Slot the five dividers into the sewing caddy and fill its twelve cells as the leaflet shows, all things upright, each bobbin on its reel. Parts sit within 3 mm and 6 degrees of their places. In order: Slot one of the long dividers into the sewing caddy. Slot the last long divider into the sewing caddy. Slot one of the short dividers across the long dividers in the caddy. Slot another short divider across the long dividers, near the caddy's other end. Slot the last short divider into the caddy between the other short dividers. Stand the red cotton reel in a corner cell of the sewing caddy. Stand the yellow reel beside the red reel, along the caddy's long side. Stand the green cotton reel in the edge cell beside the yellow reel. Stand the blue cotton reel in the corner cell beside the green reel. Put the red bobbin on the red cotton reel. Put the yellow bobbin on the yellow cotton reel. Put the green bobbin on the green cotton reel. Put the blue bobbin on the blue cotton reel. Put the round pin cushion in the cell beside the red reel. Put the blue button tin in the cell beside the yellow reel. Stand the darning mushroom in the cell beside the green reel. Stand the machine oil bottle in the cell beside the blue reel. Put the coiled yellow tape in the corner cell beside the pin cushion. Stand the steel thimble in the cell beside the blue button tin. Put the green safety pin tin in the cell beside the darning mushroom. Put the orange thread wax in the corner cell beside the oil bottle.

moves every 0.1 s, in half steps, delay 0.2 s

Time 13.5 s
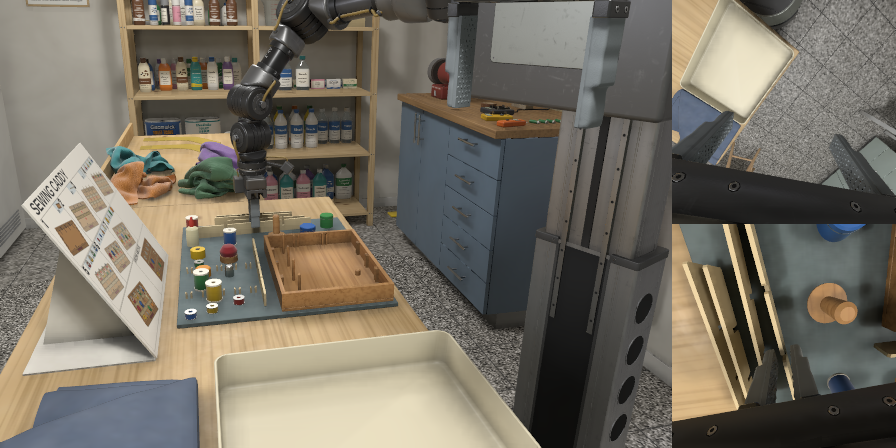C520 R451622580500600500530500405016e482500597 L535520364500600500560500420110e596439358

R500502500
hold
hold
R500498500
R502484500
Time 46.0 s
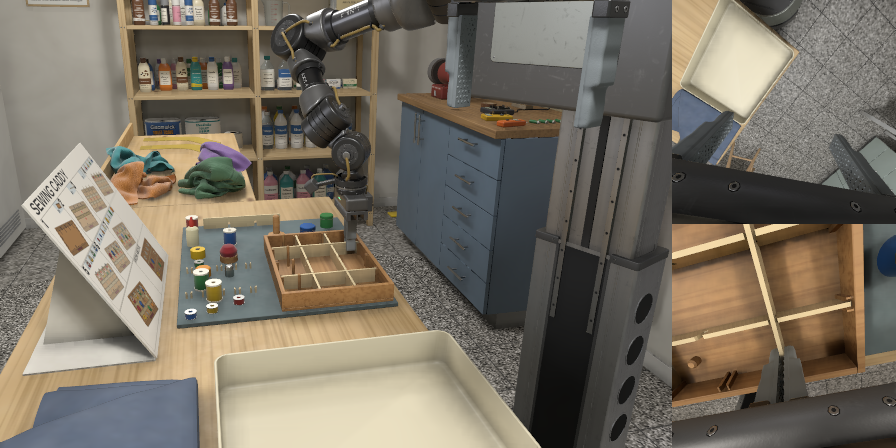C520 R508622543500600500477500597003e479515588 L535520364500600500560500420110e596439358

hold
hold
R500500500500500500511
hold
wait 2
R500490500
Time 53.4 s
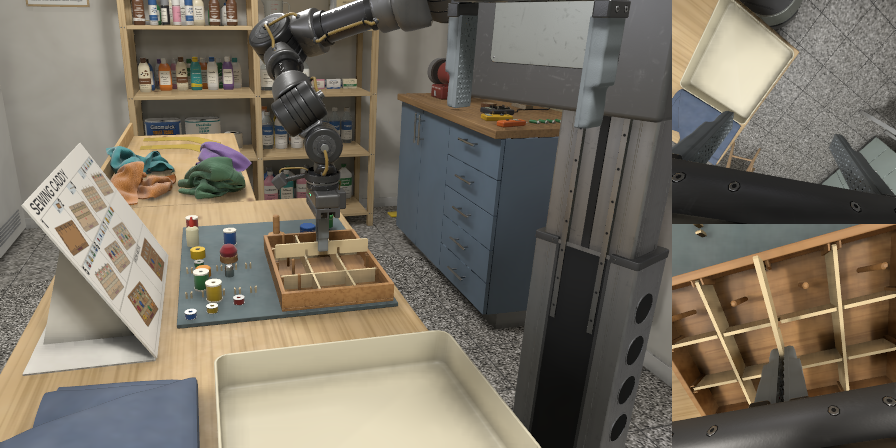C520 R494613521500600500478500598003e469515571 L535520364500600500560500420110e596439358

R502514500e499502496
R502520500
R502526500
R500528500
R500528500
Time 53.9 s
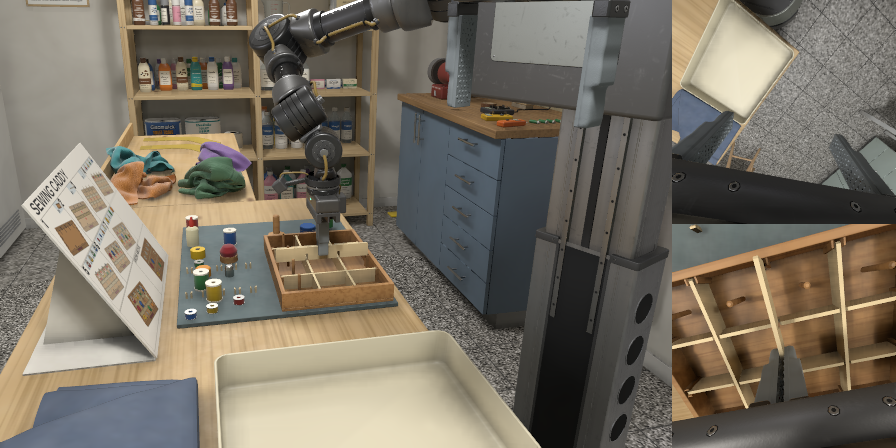C520 R494616521500600500477500597003e469516570 L535520364500600500560500420110e596439358

R500520500
R500512500
hold
hold
R500500500
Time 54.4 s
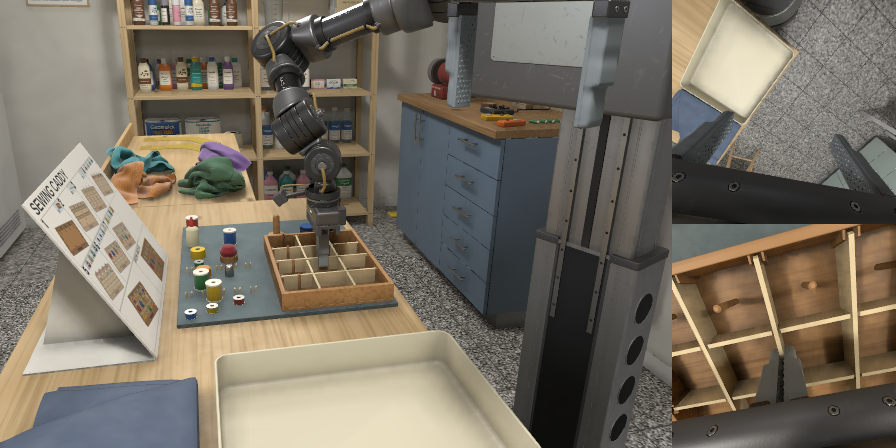C520 R494622521500600500477500597003e470519569 L535520364500600500560500420110e596439358

hold
hold
R500500500500500500511
hold
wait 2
R500490500
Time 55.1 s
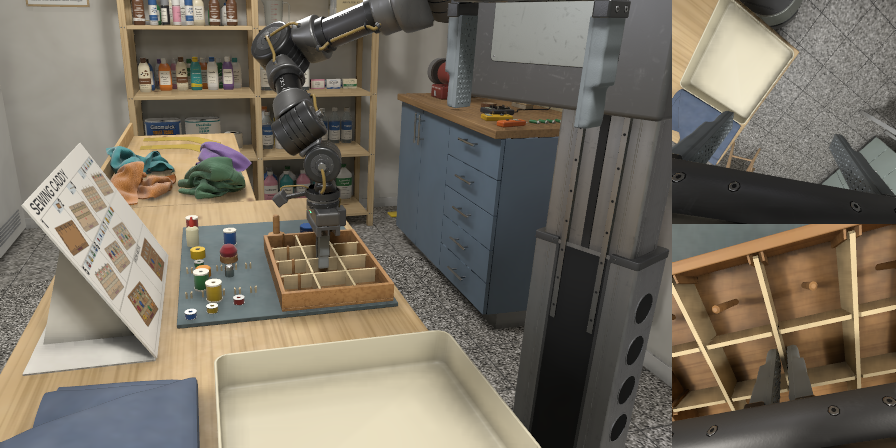C520 R494622521500600500477500597015e471520569 L535520364500600500560500420110e596439358

R500474500
R495458503
R485450512
R465450525
R441460544
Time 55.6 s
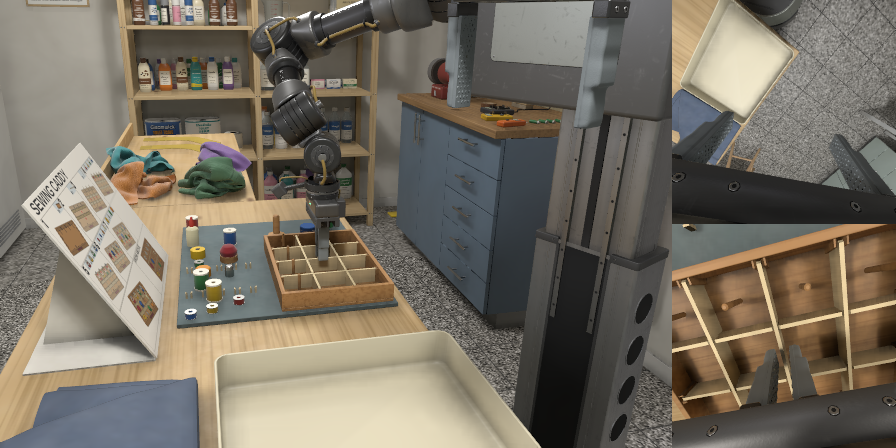C520 R493616522500600500477500597014e470517570 L535520364500600500560500420110e596439358

R424472559
R413480565
R412488566500500500532
R411492564
R411494564
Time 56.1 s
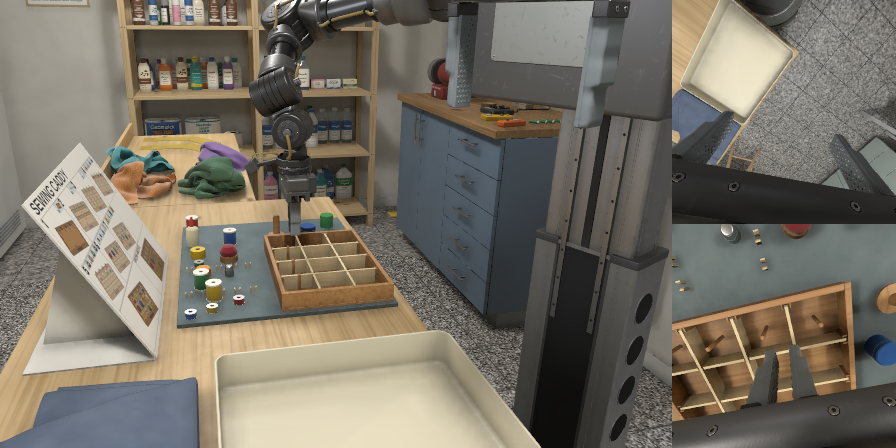C520 R476608535500600500477500597014e474506585 L535520365500600500560500420110e596439358

R410496566
R412500566
R410502568e501486506
R411502564
R407502565
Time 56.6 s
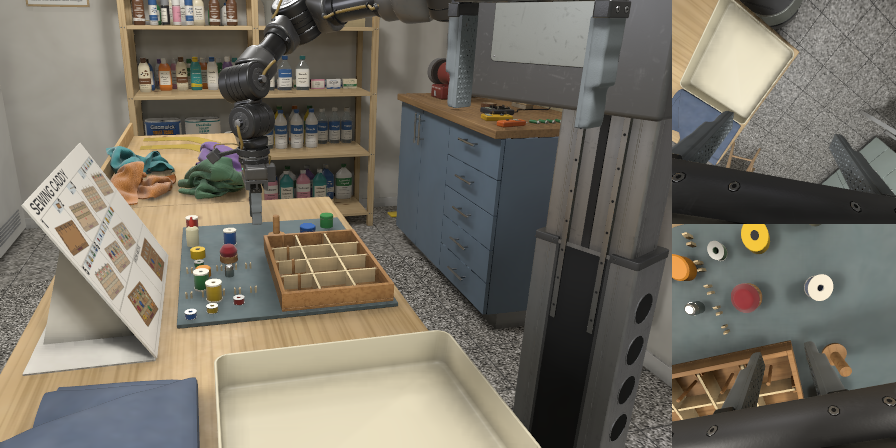C520 R454607551500600500477500597046e479501593 L535520364500600500560500420110e596439358

R412506566
R412508566
R412510566
R411512564
R418514560500502500500
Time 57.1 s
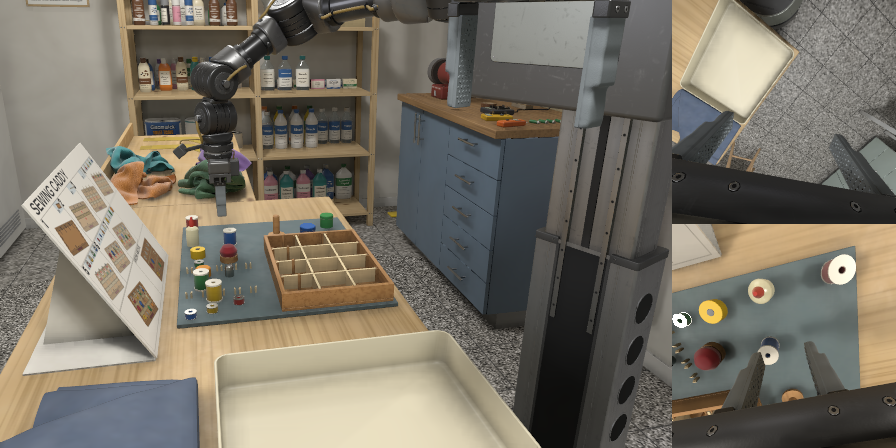C520 R432609568500600499477501597046e476501590 L535520364500600500560500420110e596439358

R429516553
R442516542
R462516528
R479512514
R491506506502500501500
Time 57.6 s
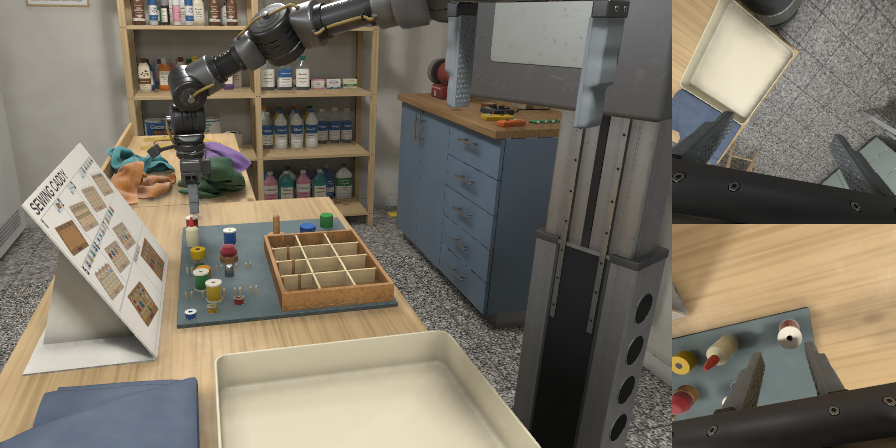C520 R414612581500600499478501598046e469510573 L535520364500600500560500420110e596439358

hold
hold
R500500500
R500502498
R500510498
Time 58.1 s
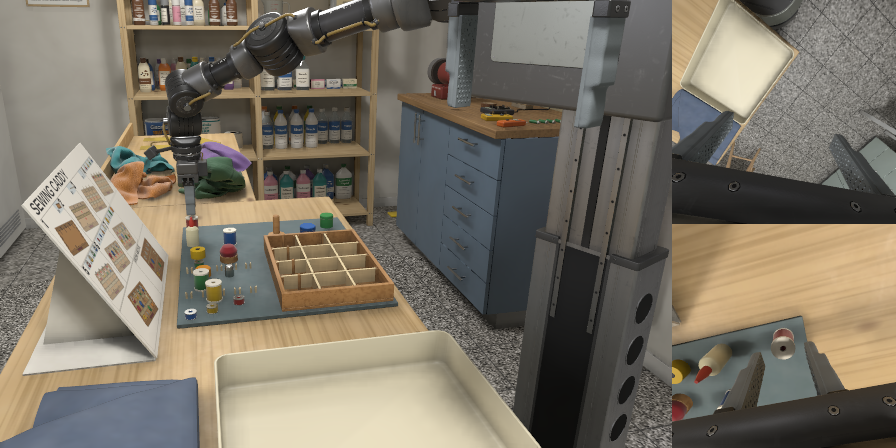C520 R412613582500600500478500598046e468515566 L536520365500600500560500420110e596439358

R500522498
R500532500
R500538498
R500534500
R500526500500498500500
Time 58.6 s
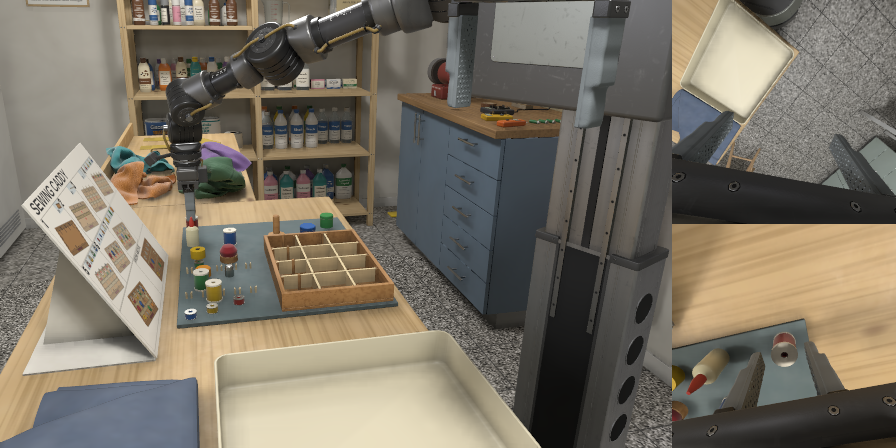C520 R412618582500600500478500598046e468520562 L535520364500600500560500420110e596439358

R500516502
hold
hold
hold
R500500500500500500460
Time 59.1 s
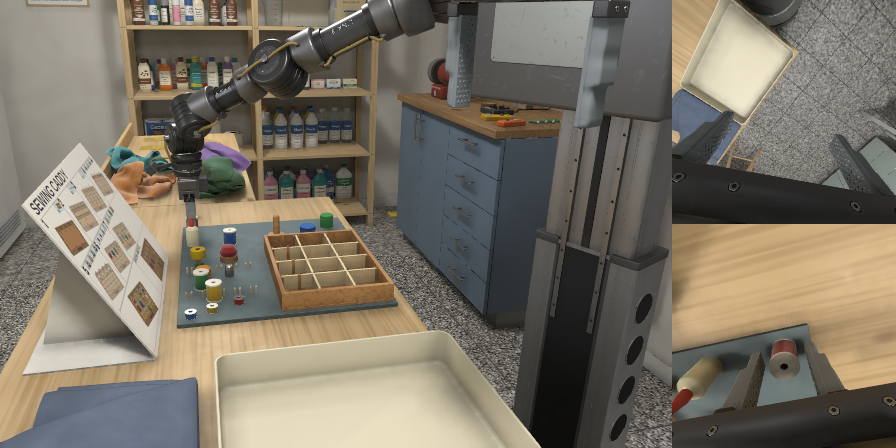C520 R412623582500600500477500597046e470527558 L535520364500600500560500420110e596439358

R500500500500500500460
R500500500500500500460
R500500500500500500463
hold
hold
R500490500
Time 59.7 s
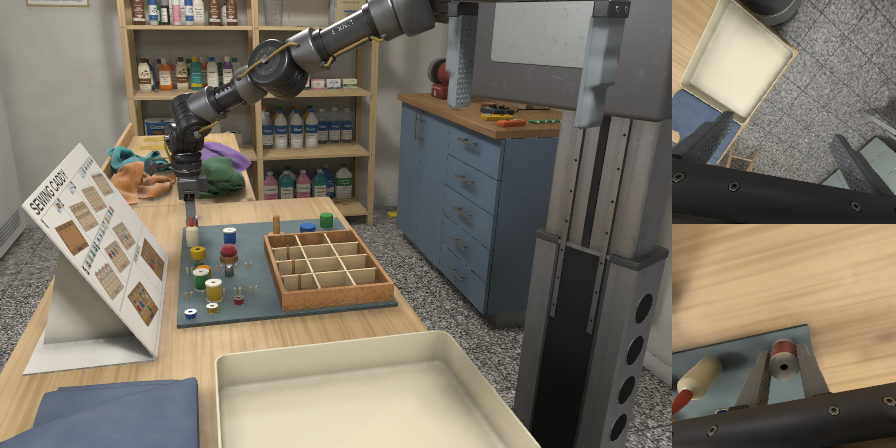C520 R412623582500600500477500597029e470527558 L535520364500600500560500420110e596439358

R502474500
R507458494500502500500e486436541
R518446481
R524436471
R534432456
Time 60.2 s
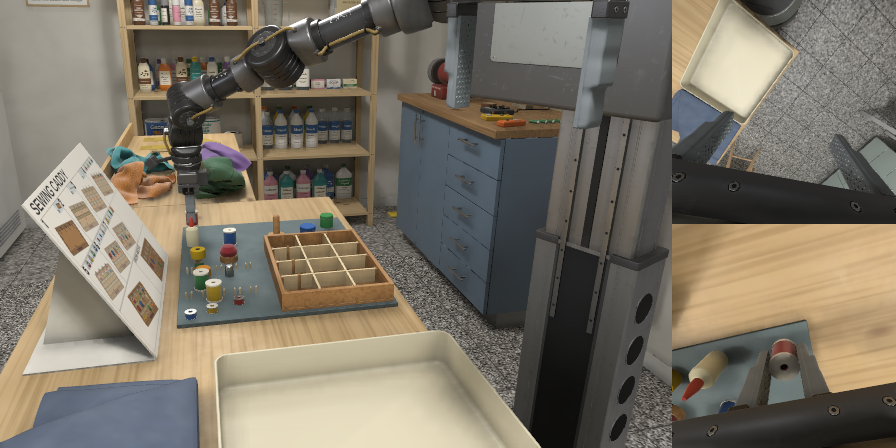C520 R413618581500600500478500598029e468521562 L535520364500600500560500420110e596439358

R549438440
R561448425
R567462417
R568474412
R570482412
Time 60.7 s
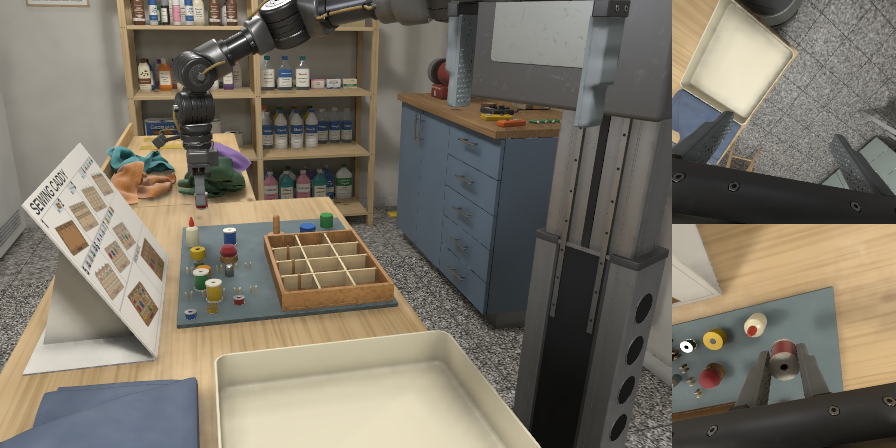C520 R423603567499600500478500598029e473503584 L536520365500600500560500420110e596439358

R572490411
R572494411
R574498411
R574500411
R570504412e481508466
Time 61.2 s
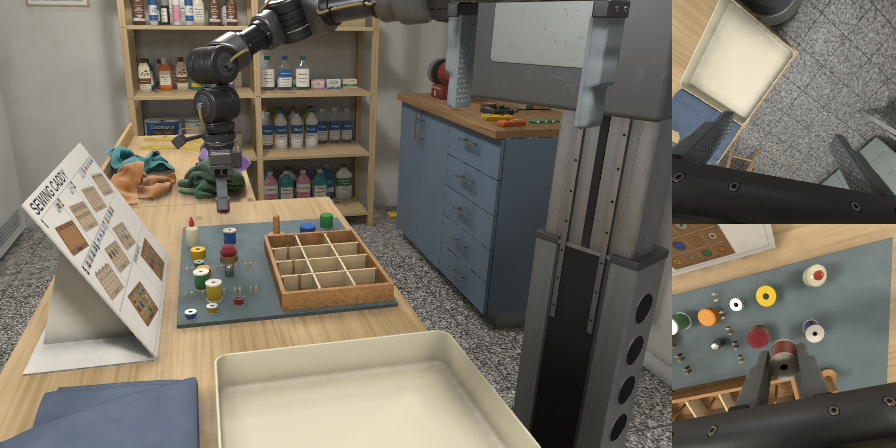C520 R441599546500600500478500598029e475501587 L535520365500600500560500420110e596439358

R570506412500498500500e476508455
R570508410e474514445
R572510411e474520439
R571512414
R570512412
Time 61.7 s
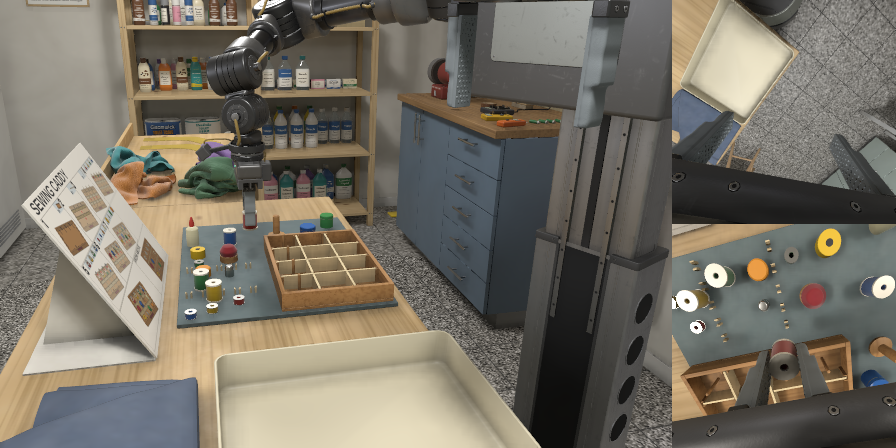C520 R458600523499600500477500597029e470503578 L535520365500600500560500420110e596439358

R569516414
R567518415
R565520422e486530413
R556522430e487516410
R542520448e492508428
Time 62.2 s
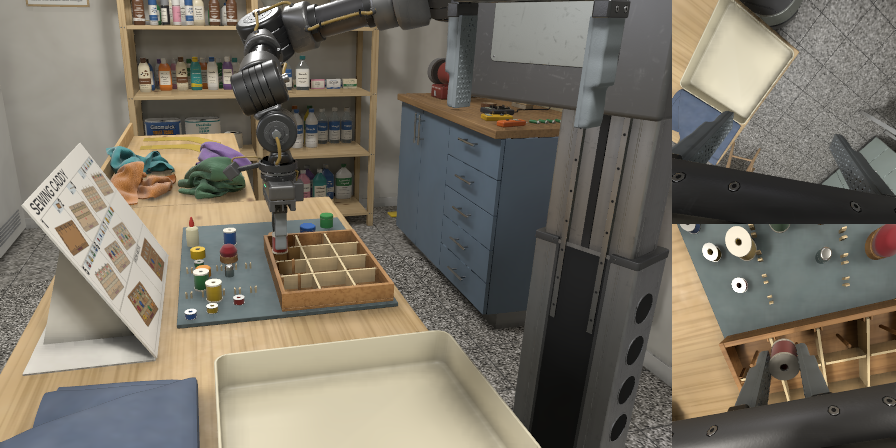C520 R475604502500600500477500597029e464511558 L535520364500600500560500420110e596439358

R527516466e497508455
R514512484e501510479
Re500504494
hold
hold
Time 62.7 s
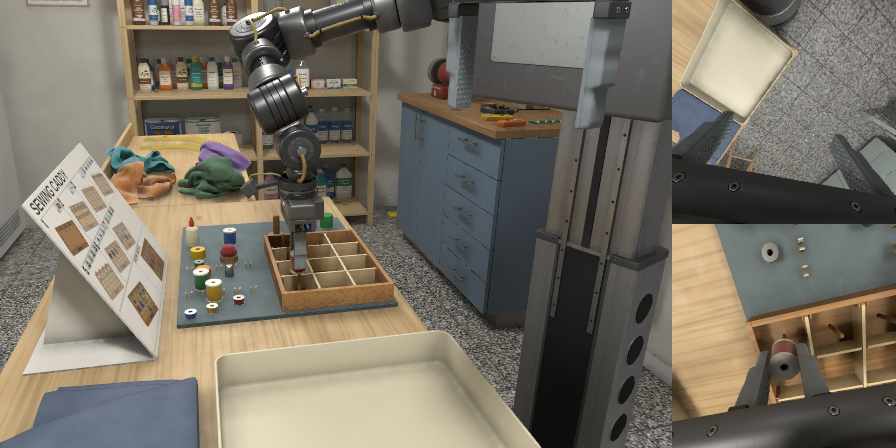C520 R483608492500600500477500597029e462515543 L535520364500600500560500420110e596439358

hold
R502502500
R502506500
R502510500
R500512500
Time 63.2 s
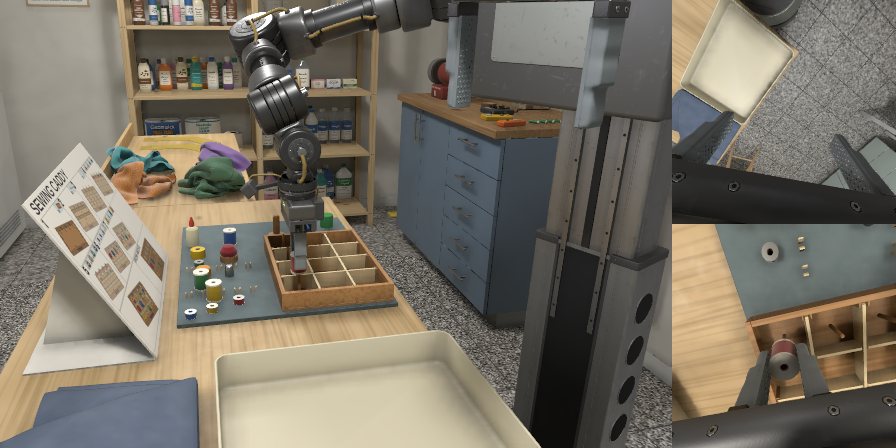C520 R483609492500600500477500597029e463515543 L535520364500600500560500420110e596439358

R500520500
R500528500
R500534500
R500534500
R500534500
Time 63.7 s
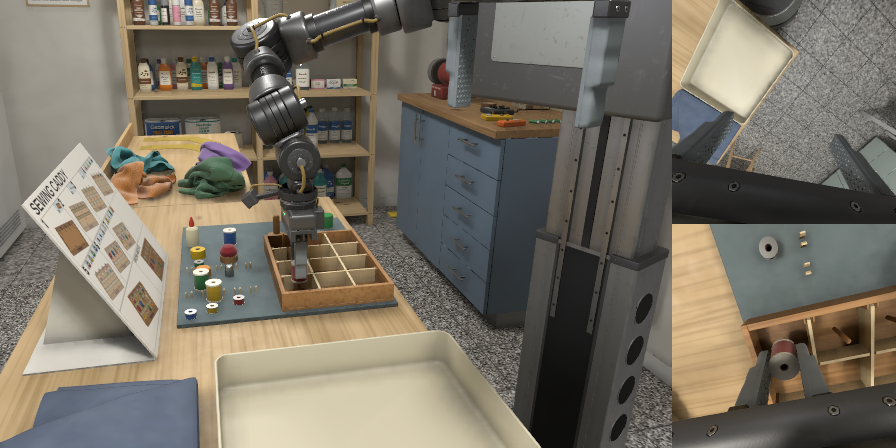C520 R483614492500600500477500597029e463518542 L536520364500600500560500420110e596439358

R500532500
R500522500
R500512500
R500504500
hold
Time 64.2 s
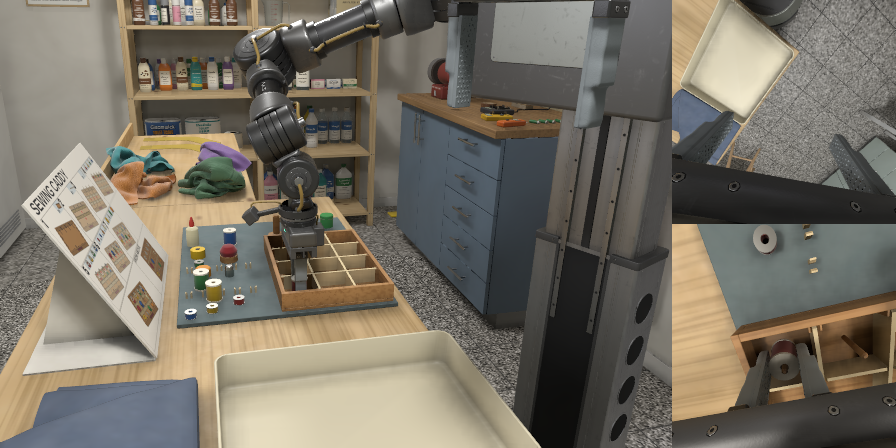C520 R483621492500600500477500597029e465522542 L535520364500600500560500420110e596439358

hold
R500500500500500500511
hold
hold
hold
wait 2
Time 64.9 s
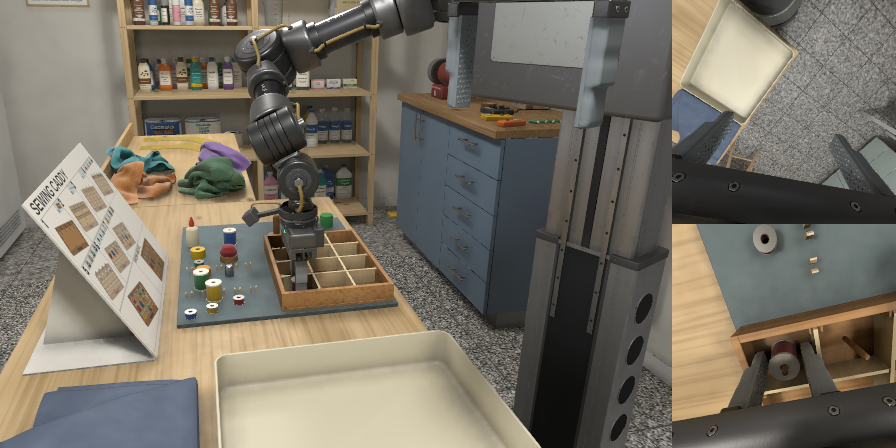C520 R483621492500600500477500597040e465523542 L535520364500600500560500420110e596439358

R500490500
R500476500
R500458500
R498442500
R481442499500502500500
R454456497500504500500
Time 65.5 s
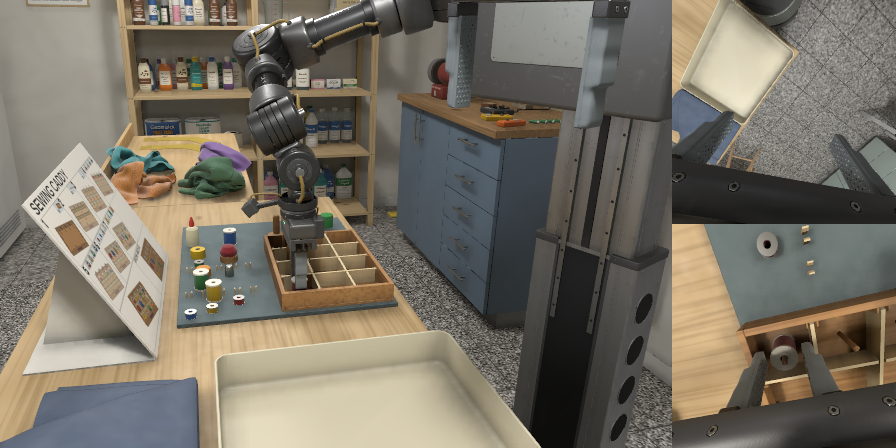C520 R483616492499600500477500597040e464520543 L535520364500600500560500420110e596439358

R425476498500506500500
R404490498500508498500
R394500496500508498506e494478500
R390508497500508500500
R398514497500508500500
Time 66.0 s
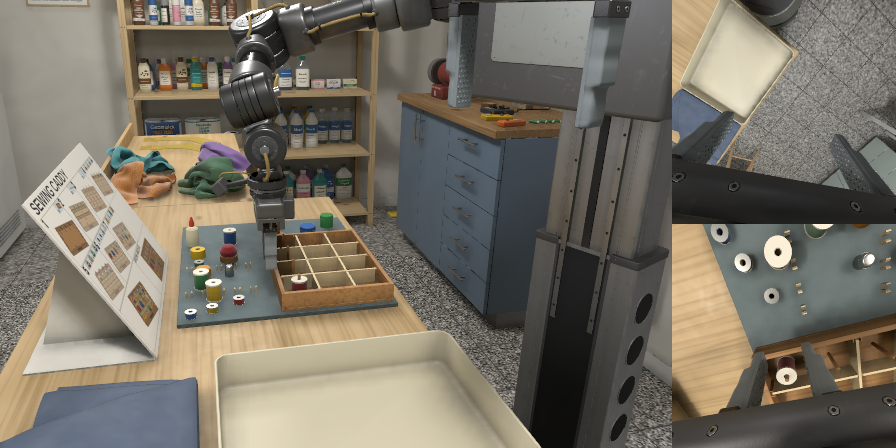C520 R467608491500600499482501598040e462513546 L535520364500600500560500420110e596439358

R413518498500508500500
R433520496
R456520499500502502500
R477516500500502502500
hold
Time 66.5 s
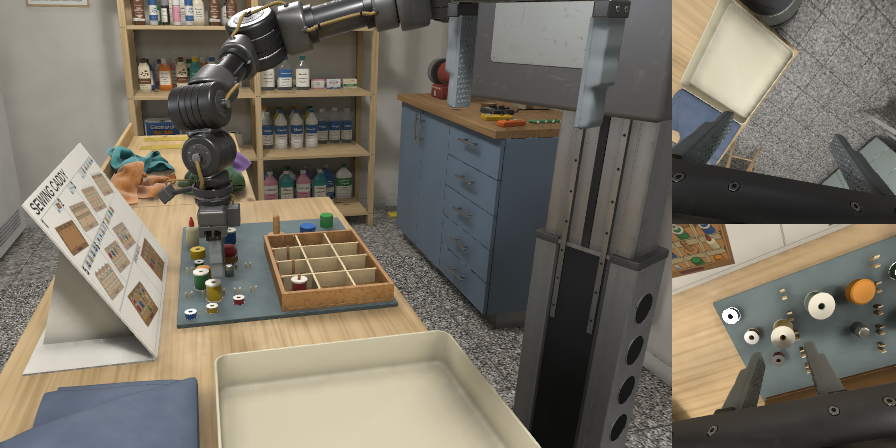C520 R446612491501600500487500599046e461512541 L535520364500600500560500420110e596439358

hold
hold
R500500502
R500502502
R500510500
R502518500
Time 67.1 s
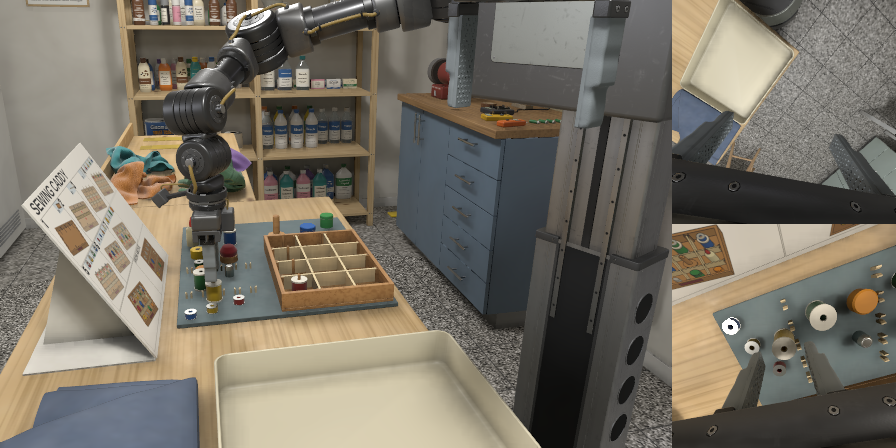C520 R444613491500600500488500599046e462513540 L536520364500600500560500420110e596439358

R502528500
R502532500
R502528500
R500520500
R500512498
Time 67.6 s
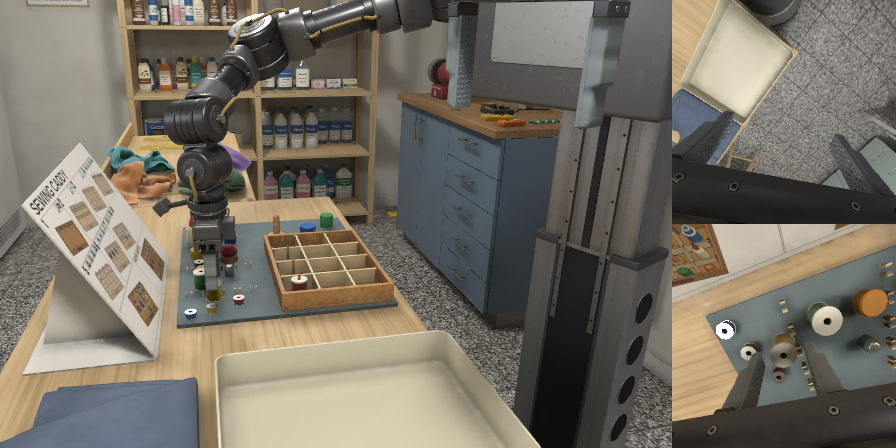C520 R444618491500600500488500599046e463516538 L535520364500600500560500420110e596439358

R500506500
R500502500
hold
R500500500500500502460
R500500500500500502460
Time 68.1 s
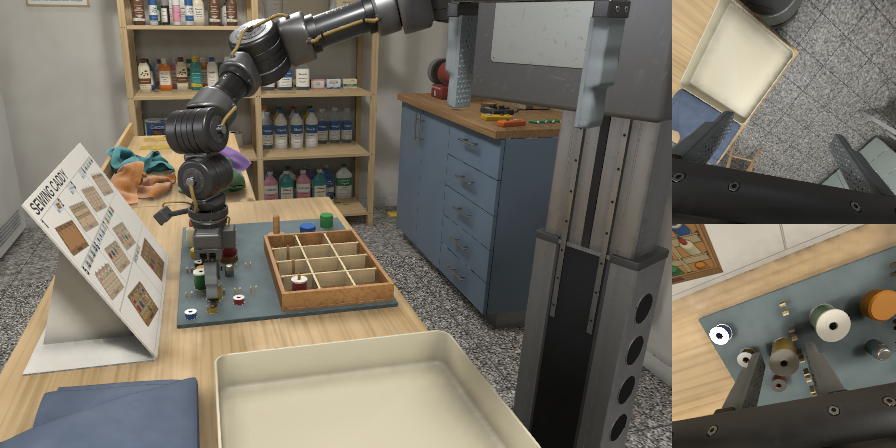C520 R444621490500600500488500599046e463518537 L535520364500600500560500420110e596439358

R500500500500500500460
R500500500500500500470
hold
hold
R500490502
R500472502
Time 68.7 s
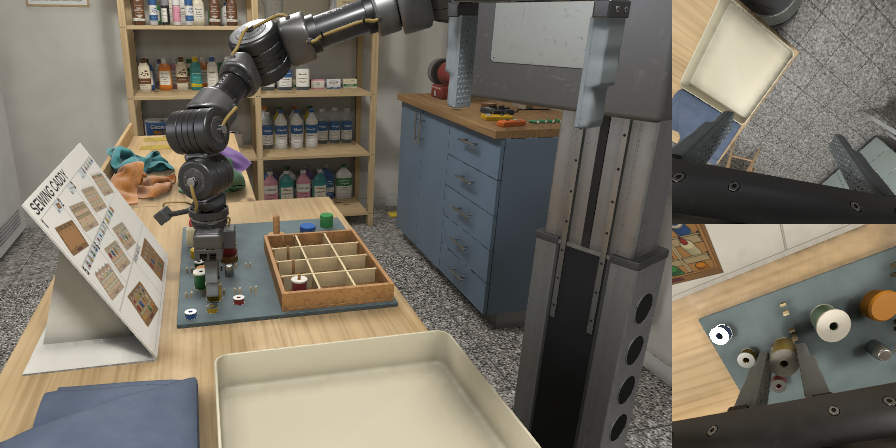C520 R444621490499600500488500599029e463518537 L535520364500600500560500420110e596439358

R512454505500502500500
R533442514500508500500
R557442529500514498500
R579450544500520498500
R596464552500524498500e505480569
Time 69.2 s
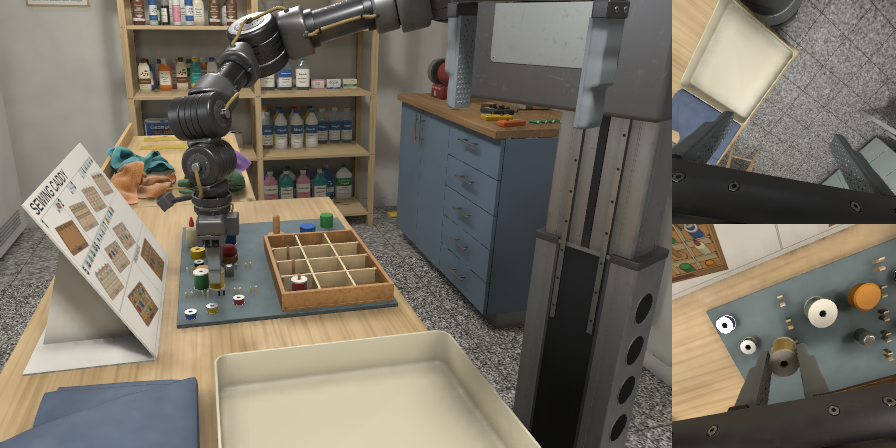C520 R446614492499600500490500600029e462514542 L535520364500600500560500420110e596439358

R603476554500526500500e510490562
R597486549502524500500e510500547
R588496546501522498500e510506541
R569504536501518498500
R548512525500512498500
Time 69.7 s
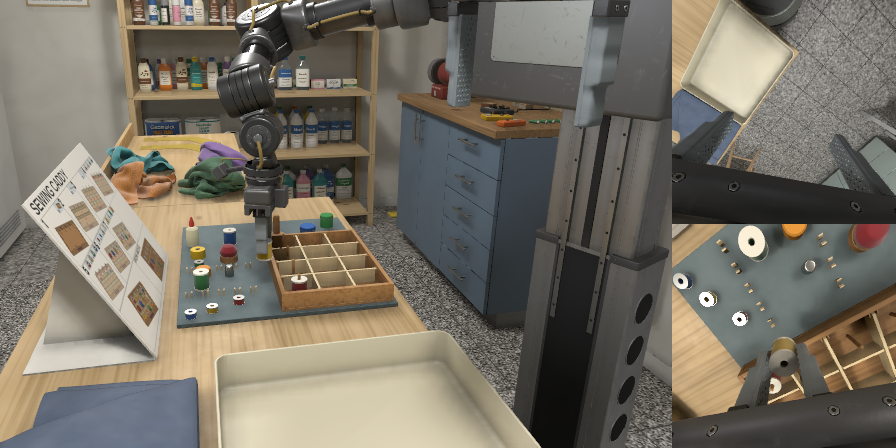C520 R466605502499600499508501600029e464510558 L535520365500600500560500420110e596439358

R526512514500506500500
R512508507
hold
hold
hold
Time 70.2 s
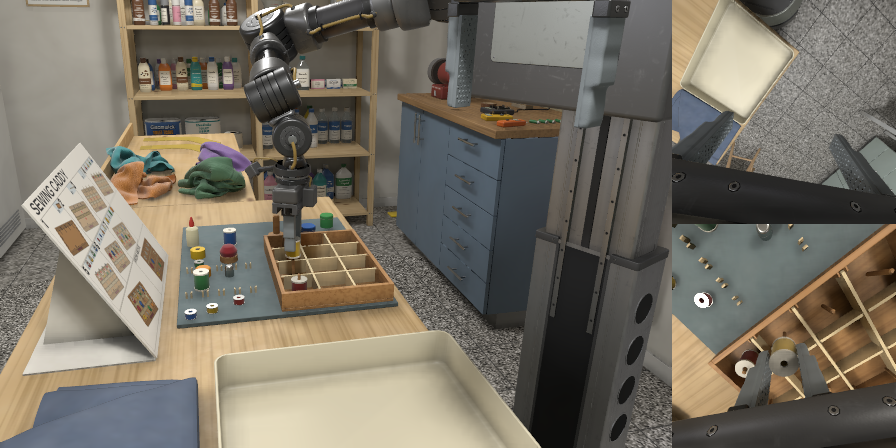C520 R480607509499600500519500598029e465512562 L535520365500600500560500420110e596439358

R500502500
R498506500
R498510500
R500514500
R500522500
R500528500
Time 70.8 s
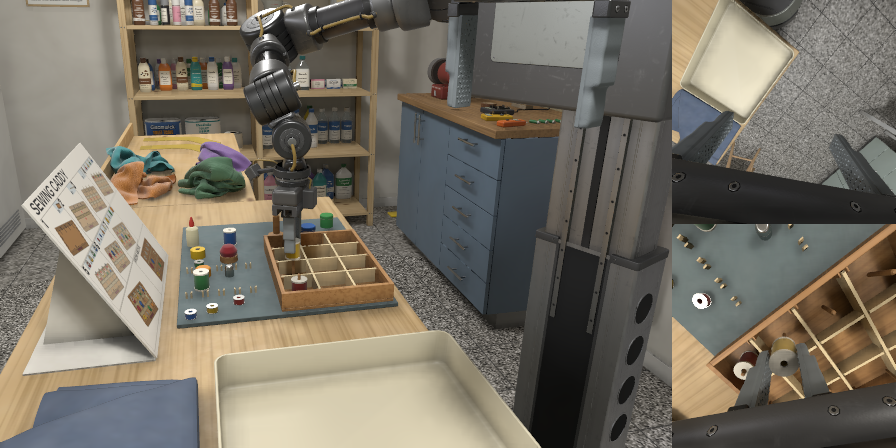C520 R479608509499600500519500598029e465513562 L535520364500600500560500420110e596439358

R500532500
R500534500
R500532500
R500532500
R500522500
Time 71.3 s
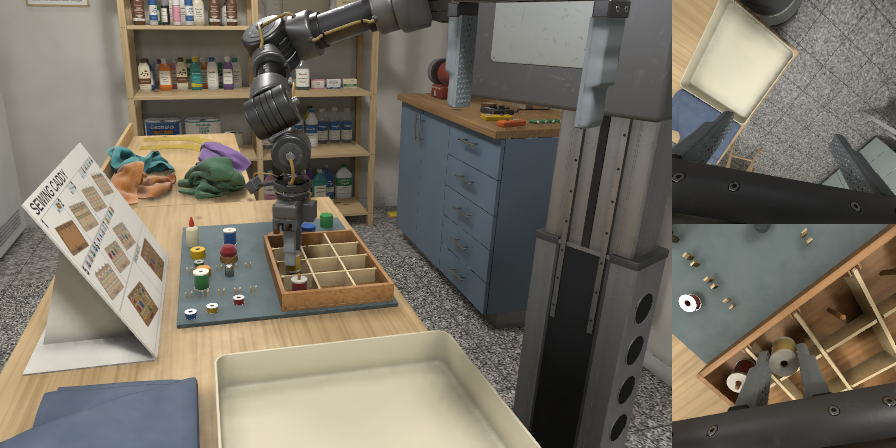C520 R479615509499600500519500598029e466517561 L535520364500600500560500420110e596439358

R500512500
R500504500
hold
hold
hold
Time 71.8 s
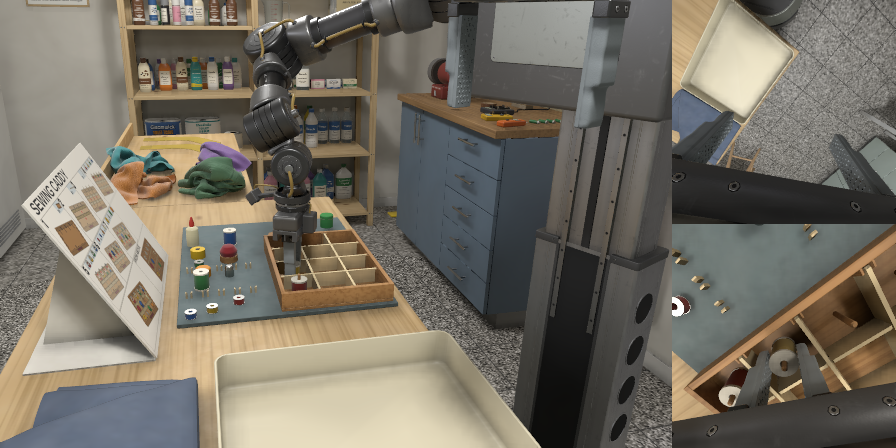C520 R479620509499600500519500598029e467520561 L535520364500600500560500420110e596439358

R500500500500500500510
R500500500500500500509
hold
hold
R502490500
R500472500
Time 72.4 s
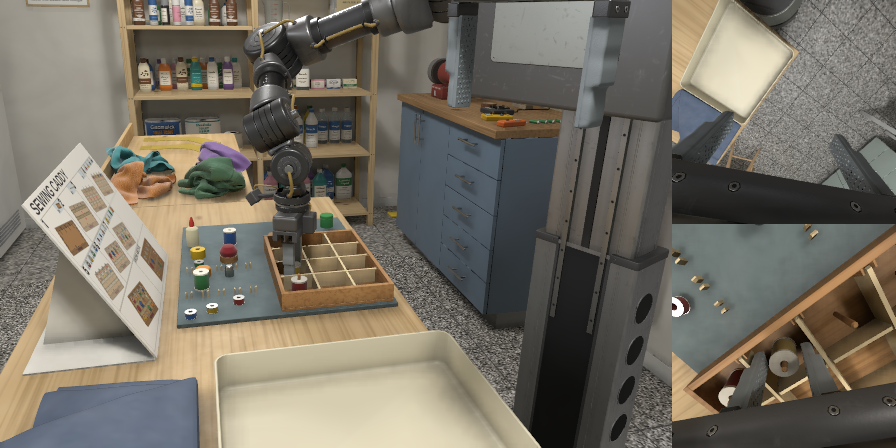C520 R479620509499600500519500598038e467520561 L535520364500600500560500420110e596439358

R496456499
R491446498500502500500
R470450495500504500500
R438464491500508500500
R412482487501512498500e489472490
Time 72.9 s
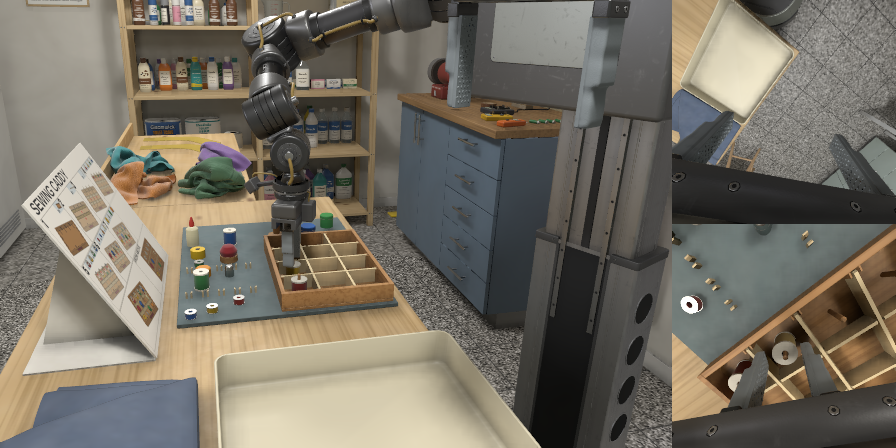C520 R479613509499600500519500598038e466516562 L535520364500600500560500420110e596439358

R395494484500516498500
R390502481500516500504
R388508483500516500500
R397512483500514500500
R405516485500512502500
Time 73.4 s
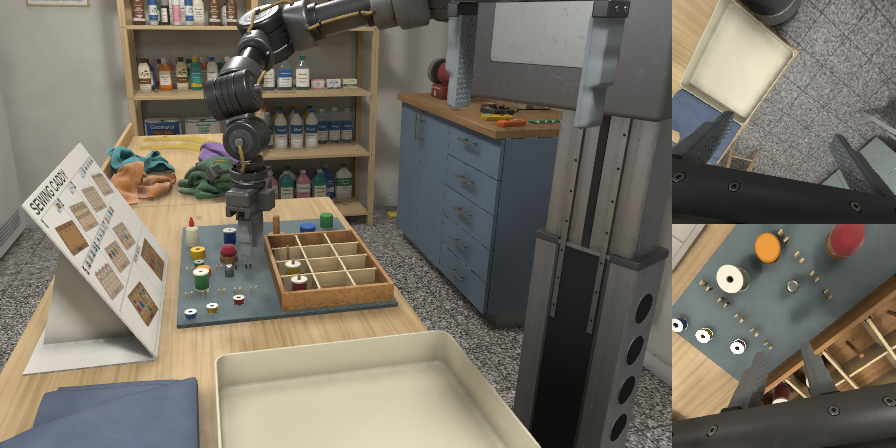C520 R457608506500600500530500595038e464510559 L535520364500600500560500420110e596439358

R429520487500510502500
R452522492
R477518498
R492508500500502502500
hold
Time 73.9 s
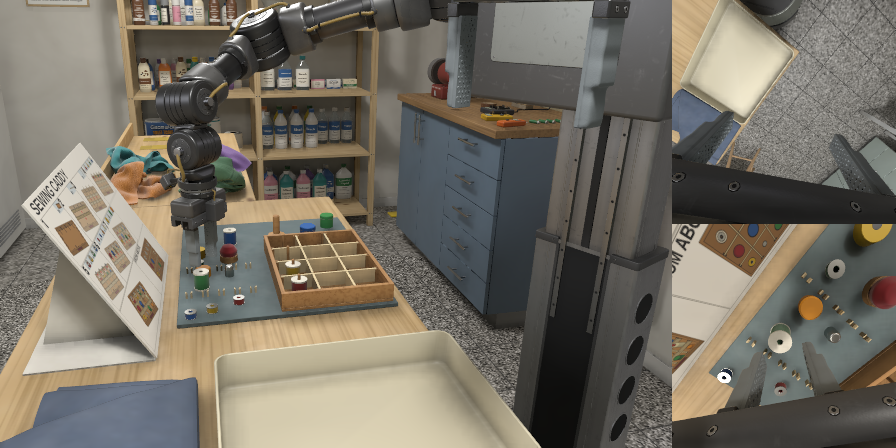C520 R437612502501600500539500592042e462513548 L535520364500600500560500420110e596439358

hold
R500500500
R500502500
R500510500
R500522500500498500500
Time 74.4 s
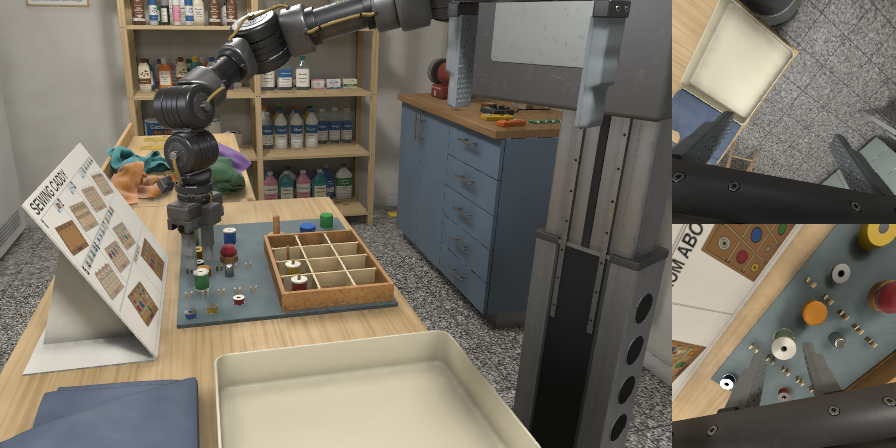C520 R435613502500600500540500592042e463513547 L535520364500600500560500420110e596439358

R500532500
R500538500
R500534500
R500524500
R500514500
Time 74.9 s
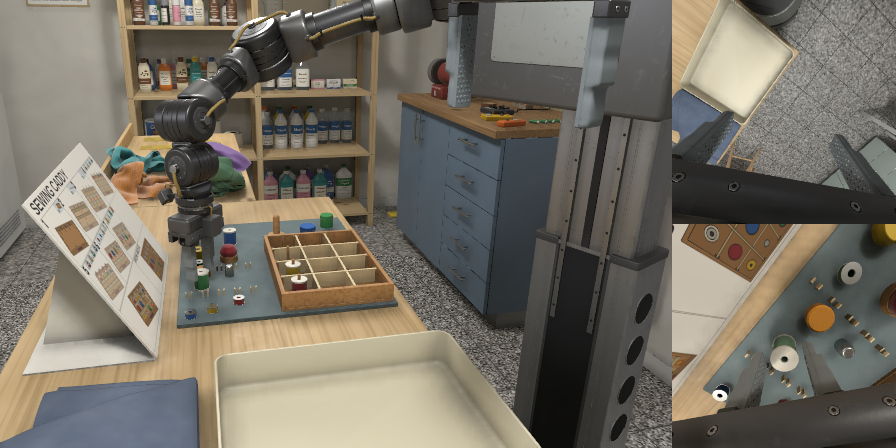C520 R435620502500600500539500592042e463517545 L535520364500600500560500420110e596439358

R500506500
hold
hold
R500500500498500500460
R500500500498500500460
R500500500500500500460
